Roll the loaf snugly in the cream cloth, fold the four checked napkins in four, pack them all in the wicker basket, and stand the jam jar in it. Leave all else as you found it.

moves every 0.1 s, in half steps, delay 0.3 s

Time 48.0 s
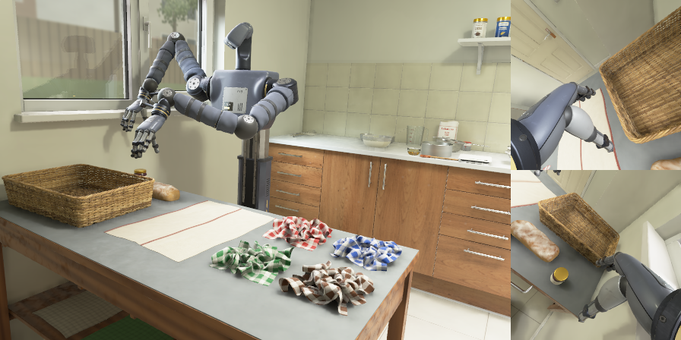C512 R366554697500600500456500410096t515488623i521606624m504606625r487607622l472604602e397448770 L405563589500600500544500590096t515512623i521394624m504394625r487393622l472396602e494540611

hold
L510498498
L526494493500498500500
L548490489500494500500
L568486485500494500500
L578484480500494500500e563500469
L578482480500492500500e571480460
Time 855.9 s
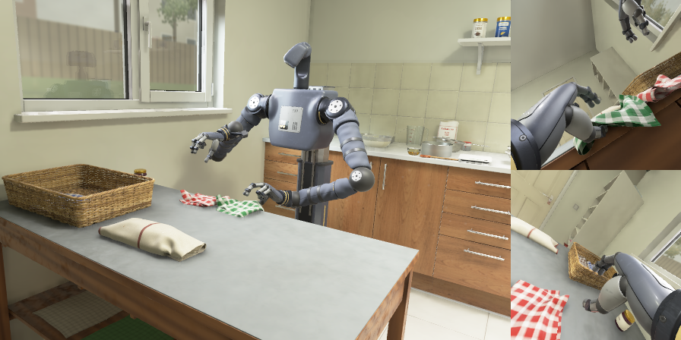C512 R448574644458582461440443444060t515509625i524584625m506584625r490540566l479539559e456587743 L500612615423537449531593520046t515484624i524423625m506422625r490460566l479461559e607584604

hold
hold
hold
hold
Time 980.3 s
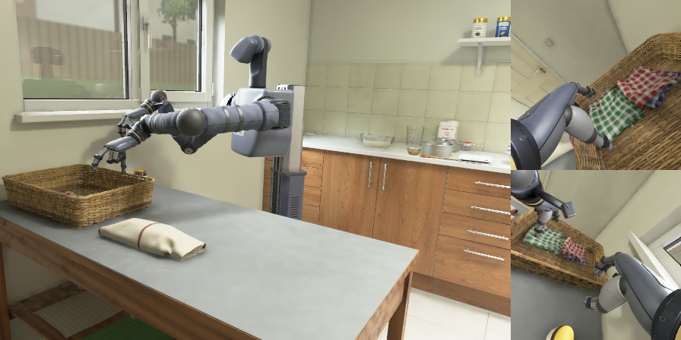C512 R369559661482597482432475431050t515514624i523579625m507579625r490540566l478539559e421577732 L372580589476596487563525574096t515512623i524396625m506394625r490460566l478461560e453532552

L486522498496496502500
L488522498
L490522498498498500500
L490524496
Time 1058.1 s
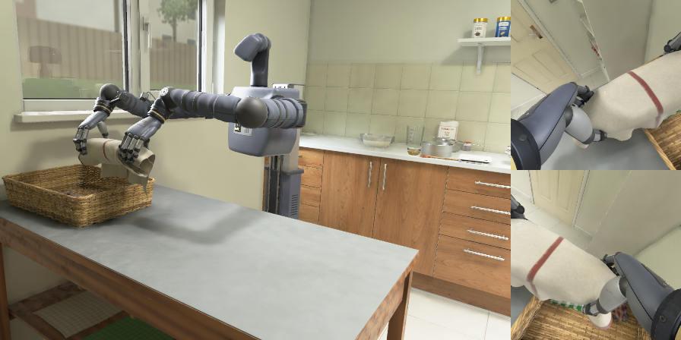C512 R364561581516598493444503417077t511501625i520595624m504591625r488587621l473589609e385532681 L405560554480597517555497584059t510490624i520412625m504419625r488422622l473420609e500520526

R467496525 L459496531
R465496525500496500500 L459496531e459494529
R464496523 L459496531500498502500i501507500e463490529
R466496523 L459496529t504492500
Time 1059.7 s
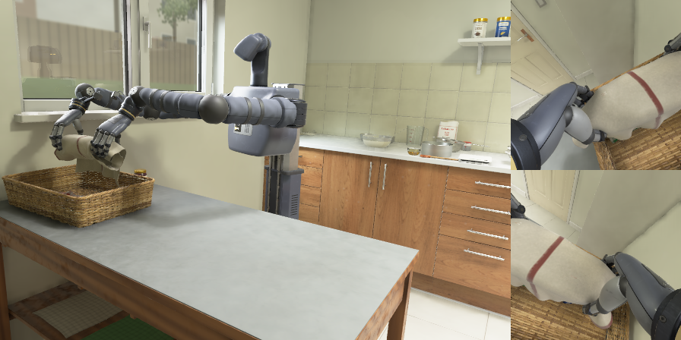C512 R332562602516598493446503416077t511501625i519596624m504591625r488587621l473589609e385532687 L374561576480597517553496585059t510490624i520413625m504420625r488422622l473420609e470520551

R476502515 L470504523
R478504512 L472506521500498502500i501506500
R484508510 L476508519t505493500
R488510506 L482510514
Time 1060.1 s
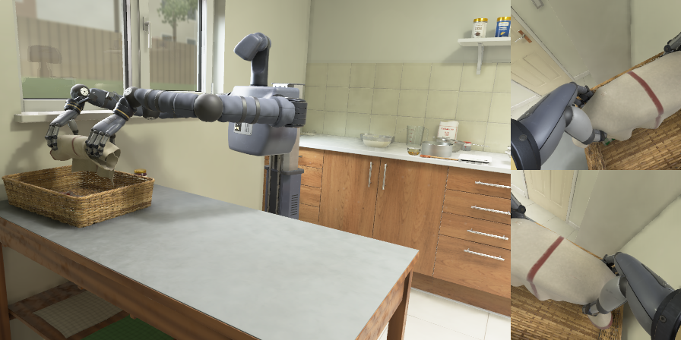C512 R326563607516598493447503415077t512501625i519596624m504591625r488587621l473589609e385531686 L368562580480597517553496585060t511491624i520413625m504420625r488422622l473420609e465520559

R494514504 L486512510m500499500
R496516502 L488516508
R496516502 L490516508
R498516500 L490516508
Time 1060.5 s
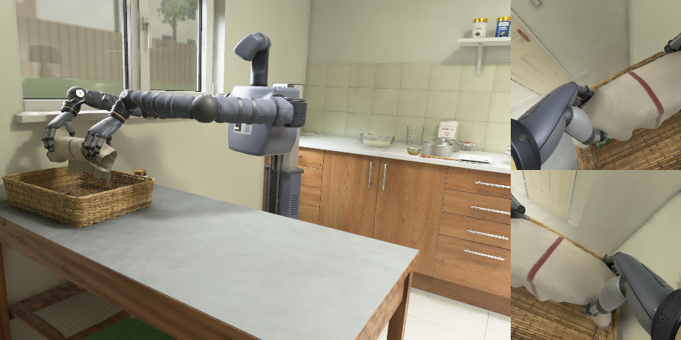C512 R321566610516598493447503415077t511501625i520595624m504591625r488587621l473589609e385531684 L364565583480597516552496585060t511491624i520413625m504419625r488422622l473420609e462521565

R498516500500498500500 L490516508t505492500
R496516502 L490516508t505491500m500501500
R496516500 L490516508i501506500
R498516500 L490516506
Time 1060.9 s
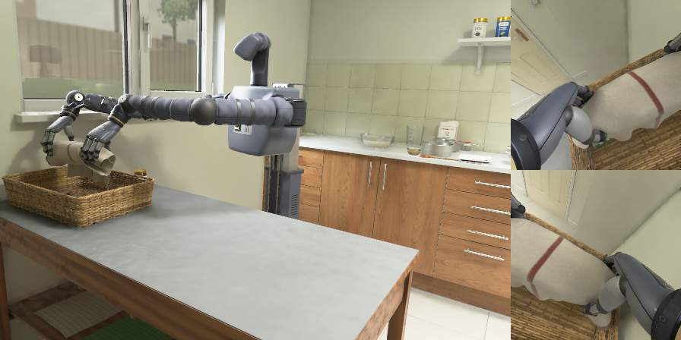C512 R320570611516598493447503415077t511501625i519596624m504591625r488587621l473589609e385533683 L362569584480597516552496585060t510491624i520413625m504419625r488422622l473420609e461523567

R498514500 L490516506
R500512500 L492512508t505493500
R502508500 L494508506i501505500m500499500
R502504498 L494502504
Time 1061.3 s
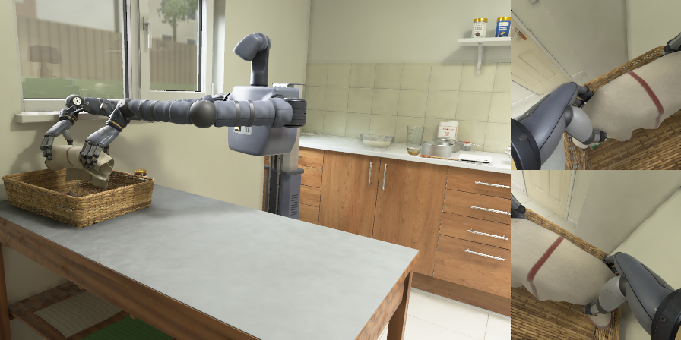C512 R318574612516598493447503415077t511501625i520596624m504591625r488587621l473589609e385534682 L360573586480597517552496585060t511491624i520413625m504419625r488422622l473420609e460526570

L496500504t505494500
Lt505493500
hold
hold
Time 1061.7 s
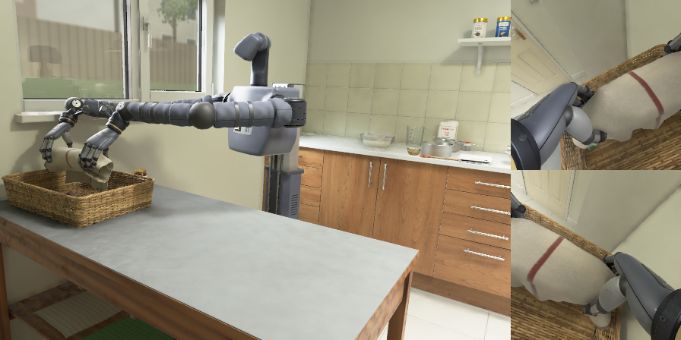C512 R317576612516598493447503415077t511501625i519596624m504591625r488587621l473589609e386535681 L359575586480597516552496585060t511491624i520413625m504419625r488422622l473420609e459527572

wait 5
R506500498 L498502504
R504508498 L498508504
R504516498 L496516506
R504520498 L496522506
R504522500502496500500 L496524508498500502500
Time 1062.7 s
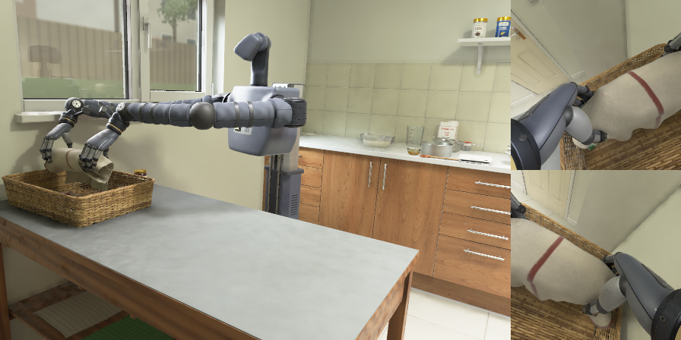C512 R317576612516598493447503415077t511501625i519596624m504591625r488587621l473589609e386535681 L360576586480597516552496585060t511491624i520413625m504419625r488422622l473420609e459528572

R504524500 L496524508
R504522498 L496524506500500502500
R506522498 L496524506
R506522498500498498500 L496522506
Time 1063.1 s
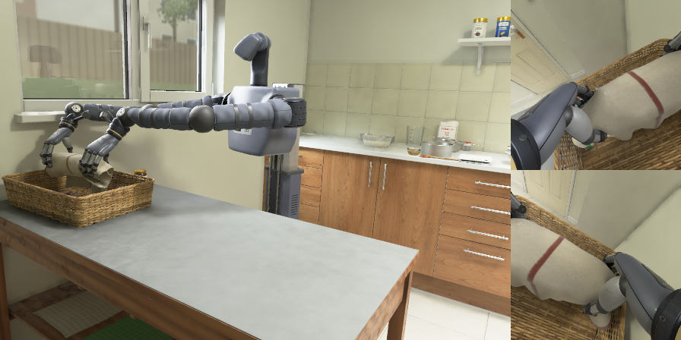C512 R317581613516599494448503415077t511501625i519596624m504591625r488587621l473589609e386537681 L359580587480597516552497585060t511491624i520413625m504419625r488422622l473420609e459530573

R506522500 L498520508
R506518498 L498518508e498502506
R508516500e500504508 L498516506
R508516500 L498514506
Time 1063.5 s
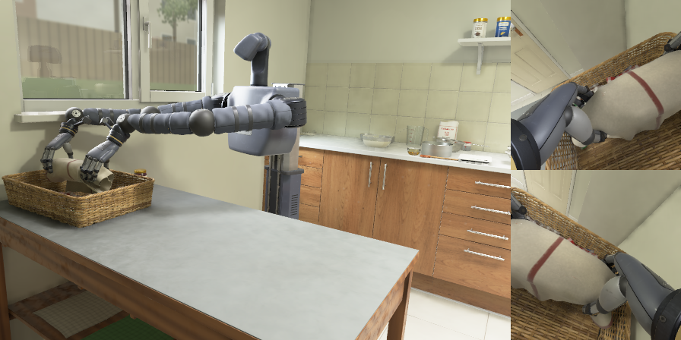C512 R317587614517598494448503415077t511501625i519596624m504591625r488587621l473589609e386539680 L359587588480597516552497586060t511491624i520413625m504419625r488422622l473420609e459533574

R508516500 L498514508
R508516500 L500514508
R508516500 L500514506
R508514500 L500514508
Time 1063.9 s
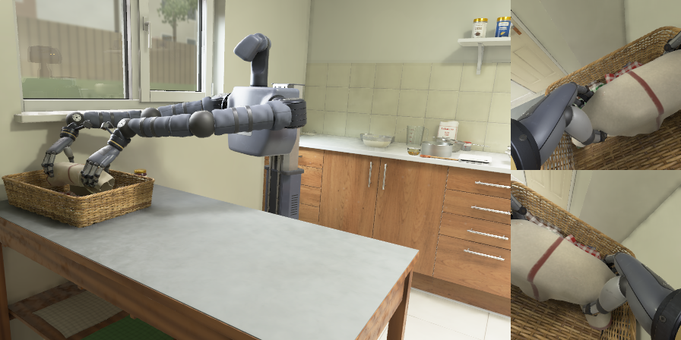C512 R317591614516598494448503415077t511501625i519596624m504591625r488587621l473589609e386540681 L359591588480597516552497586060t511491624i520413625m504419625r488422622l473420609e459535575

R510512502 L500512510
R512510504502498498500 L502510512
R512510506 L504508514502500500500
R514510506502498498500 L504506512
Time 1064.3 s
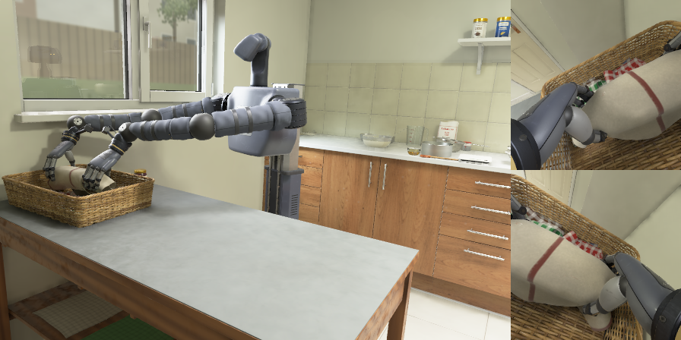C512 R318595615517598494448503414077t511501625i519596624m504591625r488587621l473589609e387543682 L360595589479597516552497586060t511491624i520413625m504419625r488422622l473420609e459537575

R512508506502498498500 L504506514502500500500
R512508508504498498500 L504508514
R512508508 L504508514502502500500
R514510506502498498500 L504508514
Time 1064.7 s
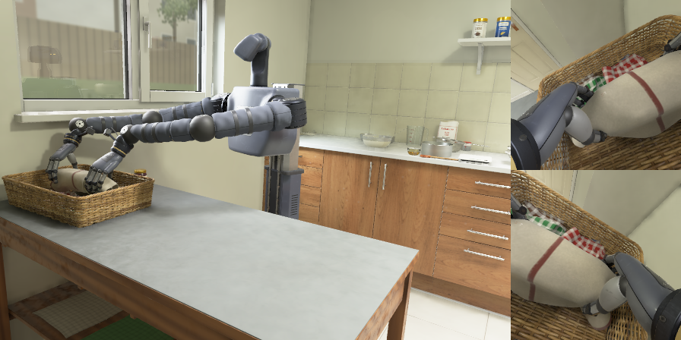C512 R319597617517598495448505415077t511501625i519596624m504591625r488587621l473589609e387544685 L361597591480597517551495586060t510491624i520413625m504419625r488422622l473420609e459538575

R514508506502498498500 L504506514502500500500t504494500
R514506508504498498500 L504506514502500500500e502514504
R514508510 L504506516504500500500e506518502
R514508508504498496500 L506506516
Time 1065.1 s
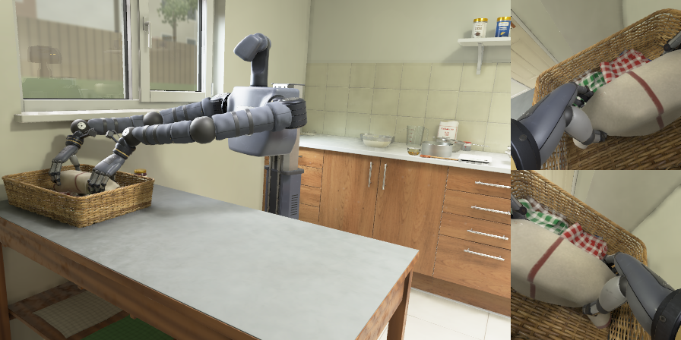C512 R321600620518598497449507415077t511501625i519596624m504591625r488587621l473589609e387545688 L363600594481596519552494585060t511491624i520413625m504419625r488422622l473420609e459540575

R514508508 L504504514502500500500
R514506508502498498500 L504506514502502500500
R514506510504500498500 L504506516504502500500
R512506508 L504506516
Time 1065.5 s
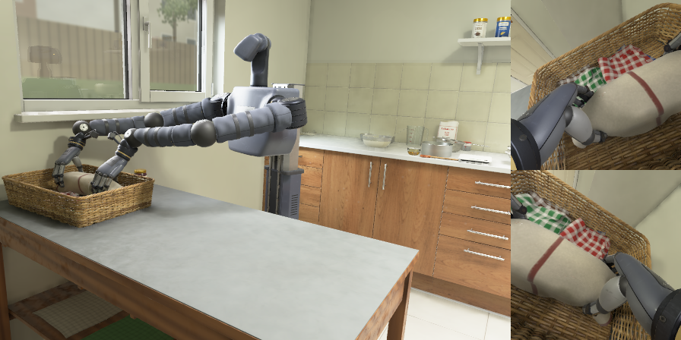C512 R323602622520598499449510415077t511501625i519596624m504591625r488587621l473589609e387546690 L365602597482596521551491585060t510491624i520413625m504419625r488422622l473420609e460543575

R512508506504498496500 L504506514502500500500
R512506506 L504504512502500500500
R512504506504498498500 L504504512504500500500
R512504506504498498500 L504504512504500500500
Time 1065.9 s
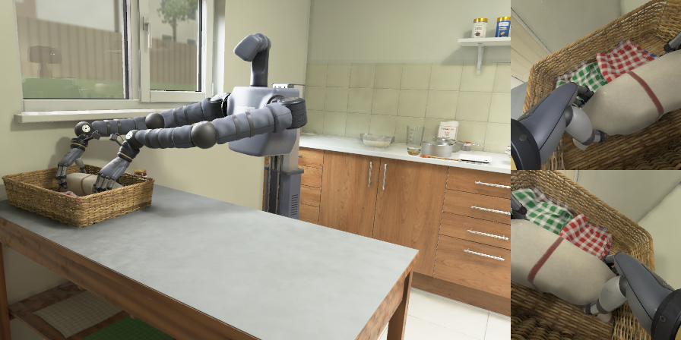C512 R324603625520598501448511415077t511501625i519596624m504591625r488587621l473589609e388547693 L366604599483596523551489585060t510491624i520413625m504419625r488422622l473420609e460544575

R512504504504498498500 L504504512
R510506504 L502502510502502498500
R510506504502498496500 L502504510504502498500
R510504504502498496500 L502504510
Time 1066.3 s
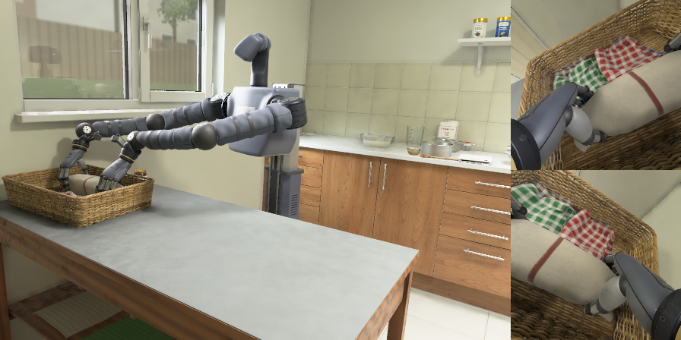C512 R326605627522597504449515415077t511501625i519596624m504591625r488587621l473589609e388548695 L368605601484595525551486585060t510491624i520413625m504419625r488422622l473420609e461545575

R510504502502498498500 L502504508
R508504502l500499500 L500502506
R508504500 L498502506
R506504500 L498502504
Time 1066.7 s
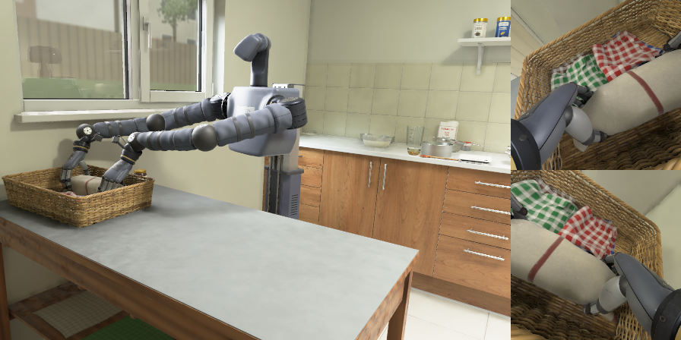C512 R327607629524597505449517415077t511501625i519596624m504591625r488587621l473589609e388548696 L369607603486595527551483584060t510491624i520413625m504419625r488422622l473420609e461546575

R506504498 L498502504
R506502498 L498500504
R506500498 L498500504
hold
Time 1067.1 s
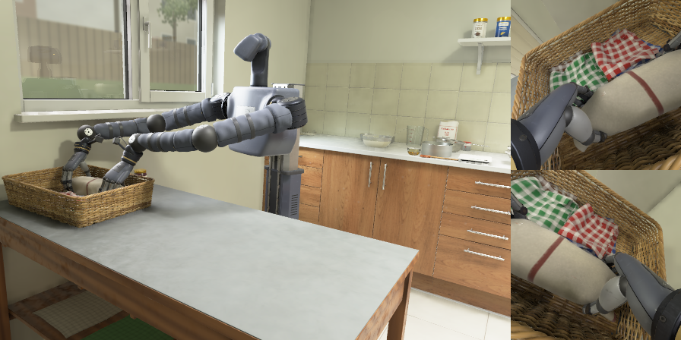C512 R327608630524597505449517415077t511501625i519596624m504591625r488587621l473588609e388549696 L369608604486595527551483584060t510491624i520413625m504419625r488422622l473420609e461547575

R506498496
R506498496
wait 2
R506498496 L498498502
R506500496
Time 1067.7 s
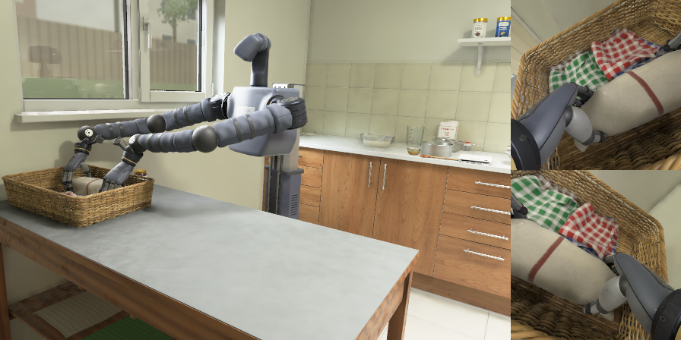C512 R327609630523597505449517415077t511501625i519596624m504591625r488587621l473588609e389549697 L370609604486595527551483584060t510491624i520413625m504419625r488422622l473420609e461547576

R506502498500500500500 L498500504
R506504498 L500502504
R506504498 L500504504
R506504496 L500504504
R506506498 L500502504
R506506498 L500502504
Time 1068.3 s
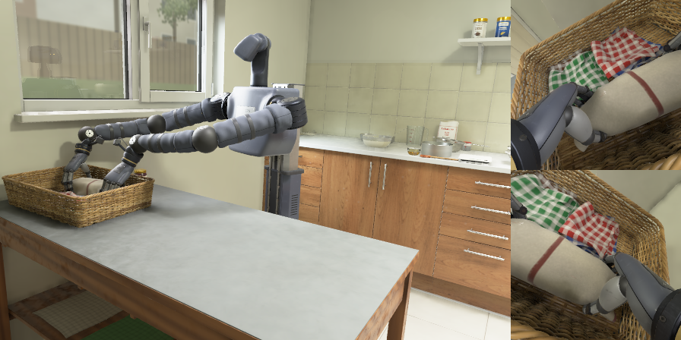C512 R328610630523597505449517416077t511501625i520596624m504591625r488587621l473588609e389549697 L370609604486595527551483584060t510491624i520413625m504419625r488422622l473420609e461548576

R506504498 L498502504498500502500
R506504498500500500500i501487501
Rt504514501 L498500502
hold
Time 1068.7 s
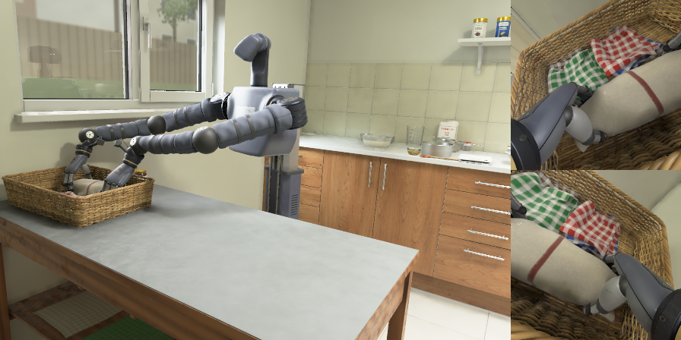C512 R328611630523597505449516416077t511501625i520596624m504591625r488587621l473588609e389550698 L370611604486595527551484584060t511491624i520413625m504419625r488422622l473420609e462549576

hold
hold
Lt504494500
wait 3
Lt504495500i501504500
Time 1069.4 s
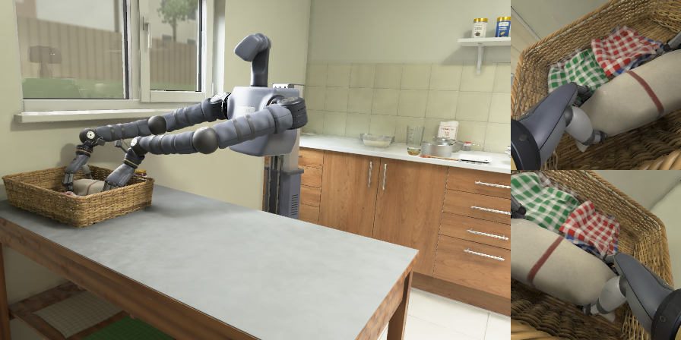C512 R328611630523597504449516416077t511501625i520595624m504591625r488587621l473588609e389550698 L370611604485595526551485585061t511491624i521413625m504419625r488423622l473420609e462549576

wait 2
R506502498 Lt504495501
L498498504
R506502500 L498498504502500500500
L498498506t505493500i500505500
R508504500 Lt505489500i500507500m500501500
R508504502504498498500 L500498506t505487499i500508500m500502500
R506504502504498496500 L500498506502500500500t505488500i501507500m500501500
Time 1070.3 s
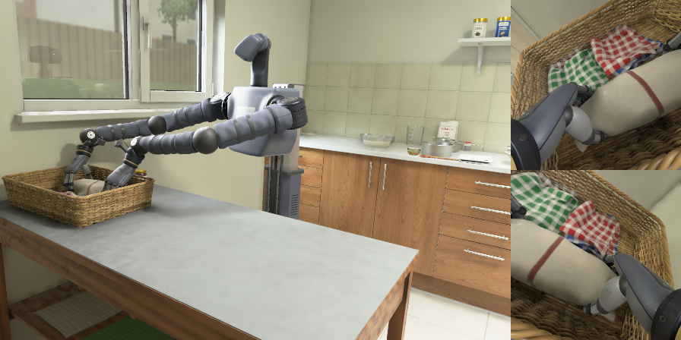C512 R328611630523597504449516416077t510501625i520595624m504591625r488587621l473588609e389550699 L371611605486595527551484584061t510492624i521414625m504419625r488423622l473420609e462549576

R506504502 Lt505494500i501505500m500499500
L496500504t504497500i501504500
hold
R506504500
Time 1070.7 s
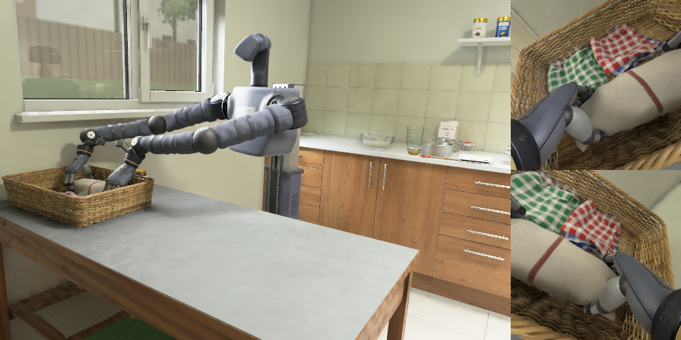C512 R329611631523597505449517416077t510501625i520595624m504591625r488587621l473588609e389550699 L371611606486595528551483584058t511490624i520413625m504420625r488423622l473420609e462549576

hold
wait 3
Ri501488502 L498498502502502500500t505496501i501503501m500499501r500499500
Rt505506502i501494503m500503501r499505501l500505498 L500498500t505501501i501498501m500494501r500493501l500494500
R504504498t505495501i501502502m500510501r500510500l500511496 L502498498t504509501i501492501m500487501r500484501l500488499
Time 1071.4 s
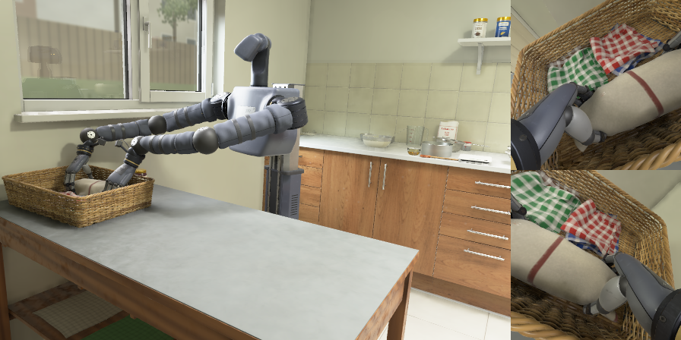C512 R329611631523597505449517416077t510501625i520596624m504591625r488587621l473588609e389550699 L371611606486595527551483584060t510491624i520414625m504419625r488423622l473420609e462549576

R502504498t504489499i501504501m500513501r500516500l499513494 L502498496t504512500i501490500m500485500r500481500l500483496
Rt503490498i501507499m500513500l499509496 L502500492t503511499i501491499m500487499r500483499
R498508500504500498500m500512499r500512499l500504498 L504502490t501506500m499491499r499487498
R496508500t501498499m500511499r499508499 L504502490t500502500i500499500r499491498l500497499
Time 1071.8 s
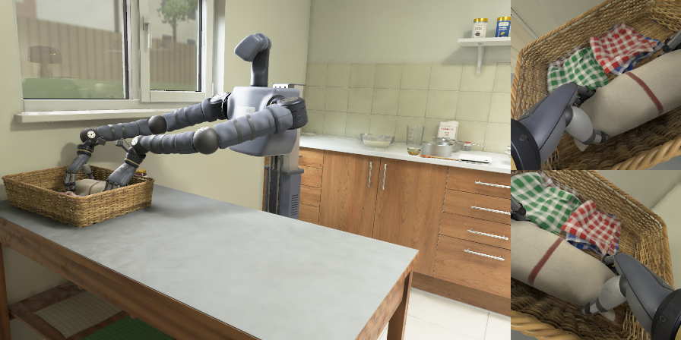C512 R329611631524597505449517416081t512498625i520598626m504593625r488591622l473594607e389550699 L372610606487595528552482584069t512495625i520409626m504413626r488417622l472414609e462549575

Rr499507499 L504502490m500499499
Rm499508500 L502502492m500502500
R498508500r499502499 L502502496r500503501
Rr499500500 Lr500505501
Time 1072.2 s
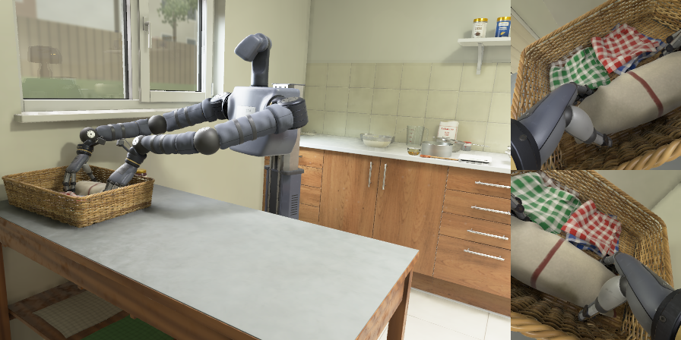C512 R329610631524597506449517416096t515489623i521605625m505604625r488607621l472603603e389550698 L373610604487595528552482584090t515505624i521401625m504399625r487397621l472401605e463549573

Rr500496500
Rm498505500r501495501
hold
Rm498504500
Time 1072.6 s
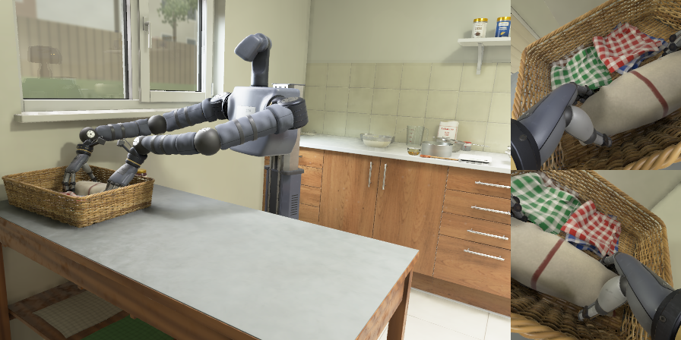C512 R329610631524597505449517416096t516489623i521605625m505606625r487610621l472603603e389550698 L374610604487595528552482584088t515505624i521402625m504401625r487400621l472401605e463549572

hold
Rm498504500
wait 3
L496502500
Rm498503499
hold
L498502498
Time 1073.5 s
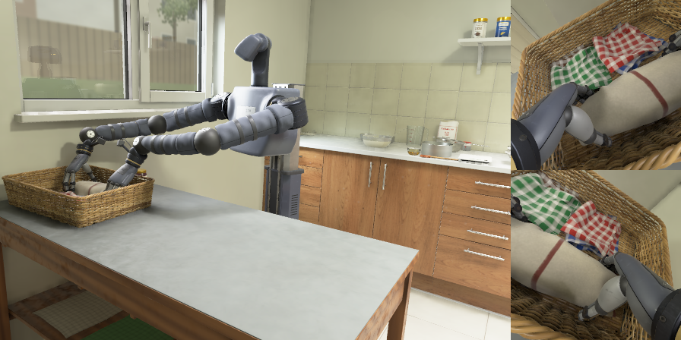C512 R329610631524597505449517415096t516490623i521605625m504605625r488605622l472603603e389550698 L374610604487595528552482584088t515505624i521402625m504401625r487401621l472401605e463549572

Ri500499500m498503500
hold
R498508502 L498500498
R498504502m498502501 L498498498r500500501
R498500504r499500500 L500494498
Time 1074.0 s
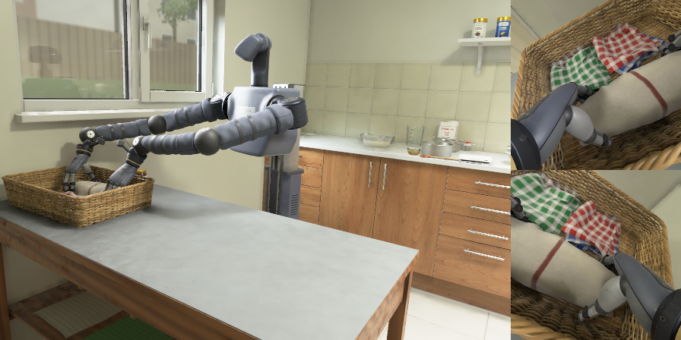C512 R329610631524597505449517415096t516490623i521604625m504605625r488605622l472603603e389550698 L373610604487595528552482584088t515505624i521402625m504401625r487401621l472401605e463549572

R496496504504502498500 L500488500
R496492504 L500486500
R496488502 L502486500r500500499e498486494
R498484502m500499500r501500500 L502484498
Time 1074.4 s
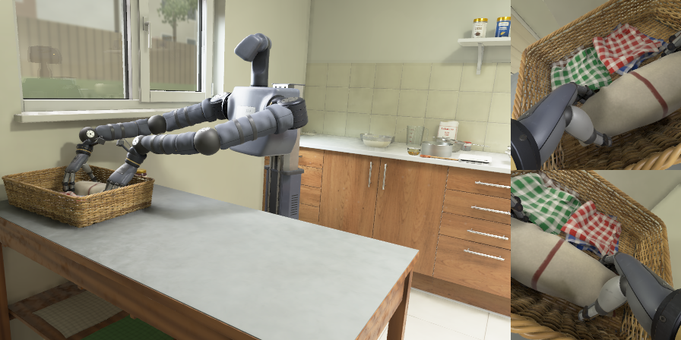C512 R329610631524597506450517415096t516490623i521604625m504606625r488605622l472603603e389550698 L373610603487595528552482584088t515505624i521402625m504401625r487401622l472401605e463549572

R498480500m501498499 L502480498
R498474500 L500476498498500500500
R498470498m501499500 L498472498
R498468498498500500500e496482506 L498468498
